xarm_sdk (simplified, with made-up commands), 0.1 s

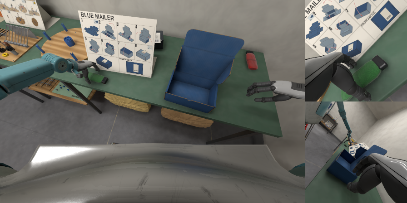R 357 -432 955, 20 32 -93, 43 82 38, 33, tips 15 23 124, 21 71 125, 4 71 125. L 576 365 828, 0 0 -100, -96 28 0, 88, tips 15 5 124, 21 -99 125, 4 -98 125. Base. Head 0 63. Camera 123 0 1368, 45 0 -89, 0 -100 0
right.set_servo_cartesian([356.8, -432.2, 954.9, 157.8, 1.6, 151.6])
right.set_gripper_position(290)
right.move_thumb(14.9, 23.0, 124.4)
right.move_index(21.2, 70.7, 125.4)
right.move_middle(4.1, 70.6, 125.0)
left.set_servo_cartesian([575.7, 365.2, 827.7, -179.9, 0.2, -106.3])
left.set_gripper_position(783)
left.move_thumb(15.1, 5.0, 124.5)
left.move_index(21.3, -98.6, 125.3)
left.move_middle(3.8, -98.2, 125.5)
base.move(0.0, 0.0, 0.0)
head.move(0.0, 63.0)

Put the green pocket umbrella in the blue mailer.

right.set_servo_cartesian([356.9, -432.0, 954.6, 157.8, 1.6, 151.6])
right.set_gripper_position(291)
right.move_thumb(15.0, 22.9, 124.4)
right.move_index(20.9, 71.0, 125.7)
right.move_middle(4.1, 70.7, 125.0)
left.set_servo_cartesian([575.6, 364.2, 819.5, -180.1, 0.6, -105.9])
left.move_thumb(15.0, 5.1, 124.4)
left.move_index(21.2, -98.8, 125.3)
left.move_middle(3.9, -98.3, 125.4)
base.move(0.0, -0.1, 0.0)
head.move(0.0, 62.9)
